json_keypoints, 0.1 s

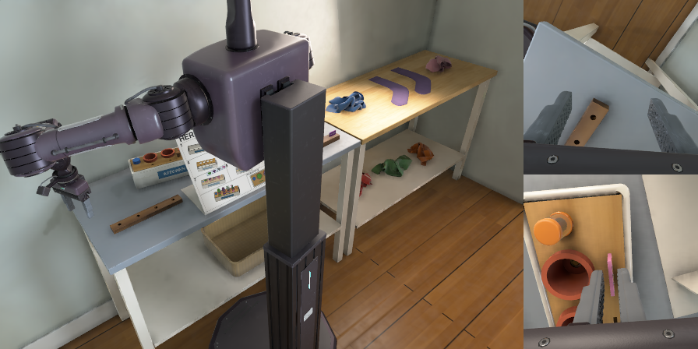R 512 -184 115, 0 0 -100, -92 40 0, 13. L 464 369 156, 0 0 -100, 96 28 0, 75. Base. Camera -640 667 985, 56 -58 -59, -73 -68 -4
{"right": {"points": [512.1, -183.5, 234.7, 527.0, -190.5, 114.7, 496.8, -177.5, 114.7]}, "left": {"points": [463.5, 369.8, 276.0, 508.9, 382.4, 156.0, 418.1, 356.2, 156.0]}, "base": [0.0, 0.0, 0.000]}

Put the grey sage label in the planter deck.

{"right": {"points": [509.7, -197.3, 270.1, 524.4, -204.1, 150.1, 494.3, -191.1, 150.1]}, "left": {"points": [463.1, 369.7, 276.1, 508.7, 382.5, 156.1, 417.9, 356.3, 156.1]}}
